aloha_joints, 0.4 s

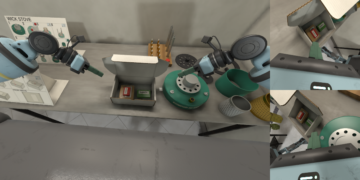R joints 94 58 -64 109 102 -67 -3, 503 -186 194, 11 61 -78, 77 -55 -32, 0. L joints 96 63 -69 112 107 -64 -3, 478 199 188, 8 -64 -76, -72 -56 40, 0. Torso joints 404. Base. Head 5 58. Camera 183 6 535, 53 4 -85, 8 -100 0
[1.667, 1.100, -1.201, 1.958, 1.871, -1.108, -0.046, 0.00, 1.643, 1.008, -1.125, 1.903, 1.773, -1.166, -0.060, 0.00, 0.404, 0.000, 0.000, 0.000, 0.084, 1.009]

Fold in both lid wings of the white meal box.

[1.612, 1.085, -1.133, 1.780, 1.994, -1.162, -0.544, 0.00, 1.598, 0.971, -1.097, 1.767, 1.879, -1.142, -0.500, 0.00, 0.404, 0.000, 0.000, 0.000, 0.084, 1.009]
